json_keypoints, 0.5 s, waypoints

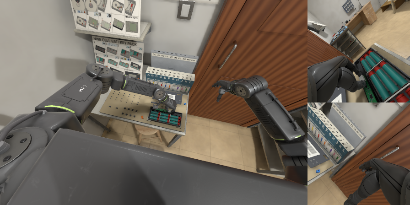R 527 -264 215, 0 0 -100, 99 14 0, 81, tips 13 -10 103, 18 89 104, 3 89 105, -11 90 102, -24 88 86. L 439 -31 53, 0 0 -100, 3 100 0, 5, tips 13 -27 105, 13 -51 106, 5 -38 52, -8 -35 48, -18 -35 43. Base. Head 12 60. Camera 119 13 695, 49 11 -87, 21 -98 0
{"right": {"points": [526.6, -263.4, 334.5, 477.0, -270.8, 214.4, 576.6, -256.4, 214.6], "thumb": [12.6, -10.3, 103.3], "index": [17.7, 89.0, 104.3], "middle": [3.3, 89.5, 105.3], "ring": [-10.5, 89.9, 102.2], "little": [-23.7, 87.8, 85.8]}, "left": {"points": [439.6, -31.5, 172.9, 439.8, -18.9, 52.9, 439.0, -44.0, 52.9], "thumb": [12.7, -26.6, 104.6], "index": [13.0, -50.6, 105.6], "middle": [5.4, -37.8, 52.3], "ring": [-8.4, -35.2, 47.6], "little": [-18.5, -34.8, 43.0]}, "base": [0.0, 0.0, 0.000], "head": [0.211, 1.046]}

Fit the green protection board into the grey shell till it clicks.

{"left": {"points": [444.4, -31.1, 154.7, 441.0, -22.4, 34.6, 440.3, -42.4, 34.9], "thumb": [13.3, -35.5, 102.2], "index": [14.2, -41.7, 102.6], "middle": [5.4, -37.8, 52.2], "ring": [-8.5, -34.5, 48.2], "little": [-18.2, -34.8, 42.9]}}
